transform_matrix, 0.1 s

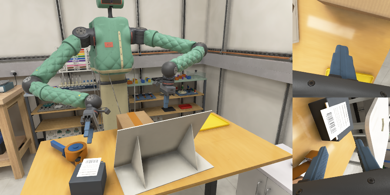R 922 -270 147, 82 -22 -53, 51 -14 85, 50. L 802 169 200, 0 -10 -99, -100 0 0, 0. Base. Camera 1733 -238 570, -91 29 -30, 31 95 -3
right matrix: 0.259 0.509 0.821 0.922 0.966 -0.142 -0.217 -0.270 0.006 0.849 -0.528 0.147; gripper: 0.050
left matrix: -0.001 -1.000 -0.002 0.802 -0.995 0.002 -0.103 0.169 0.103 0.002 -0.995 0.200; gripper: 0.000
base: 0.000 0.000 0.000

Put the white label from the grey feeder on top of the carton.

right matrix: 0.242 0.483 0.841 0.925 0.970 -0.120 -0.210 -0.266 -0.001 0.867 -0.498 0.146
left matrix: -0.001 -1.000 -0.002 0.802 -0.995 0.002 -0.102 0.170 0.102 0.002 -0.995 0.200
